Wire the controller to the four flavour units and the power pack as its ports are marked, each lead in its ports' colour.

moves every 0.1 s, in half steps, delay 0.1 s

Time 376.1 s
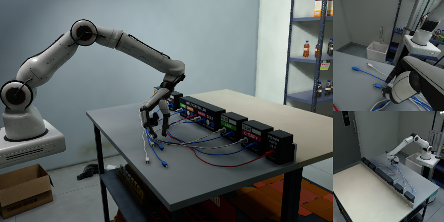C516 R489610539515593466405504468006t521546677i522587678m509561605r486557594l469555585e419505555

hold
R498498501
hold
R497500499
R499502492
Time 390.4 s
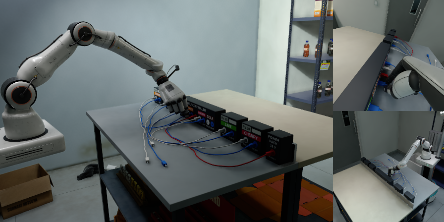C516 R521613614532593517536504407000t519558676i523579680m509564589r485561579l469559572e409506580

hold
hold
hold
R508494504t504517494i504477492m500500502r500500501l500500501
R499496496t504505497i502492497m500497505r501497504l501499502
R499498496t503493500i499506500m500497509r500498507l501497507
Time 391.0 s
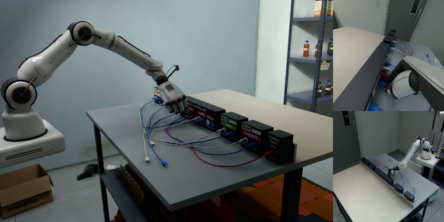C516 R521613614533593517537504407000t519557676i523578680m509563591r486560581l469559573e409505579

Rt502489500i499509499m500499514r500497512l501497510
Rt502489501i499509499
R499494498i499507498r500499506l501499505
R503484503t500498500i500502499m499500502r500500503
R507470506l501500502
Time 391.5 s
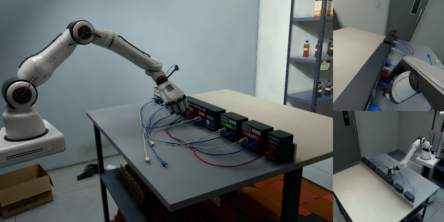C516 R521612614533593518537504407008t522546677i522587678m509562605r486557593l470556583e408504579

R496458495500508500500i500499501l500500501
R479454478500516500500
R466458466500526500500
R461466457500534500500
R459474453501538502500
